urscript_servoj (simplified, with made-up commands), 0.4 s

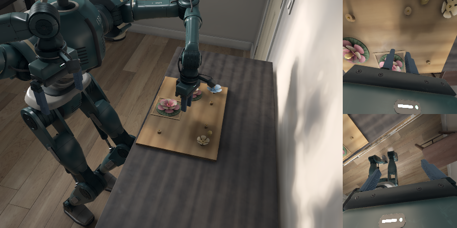R joints -2 120 36 120 -47 99 -136, 293 -296 332, 0 0 -100, 0 -100 0, 110. L joints 99 33 -106 99 -84 77 -118, 465 124 81, 0 0 -100, -4 -100 0, 28. Torso joints 340. Base. Camera 814 -706 832, -33 67 -67, 87 49 5
right: servoj([-0.0382, 2.0956, 0.6266, 2.1007, -0.8223, 1.7292, -2.3659])
right: rq_move(0)
left: servoj([1.7264, 0.5704, -1.8547, 1.7224, -1.4725, 1.3512, -2.0608])
left: rq_move(190)
set_torso([0.340])
set_base([0.000, 0.000, 0.0000])

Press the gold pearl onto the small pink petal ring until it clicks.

left: servoj([1.6611, 0.3624, -1.8134, 1.2716, -1.4320, 1.3882, -2.2965])
set_base([0.000, 0.000, 0.0001])
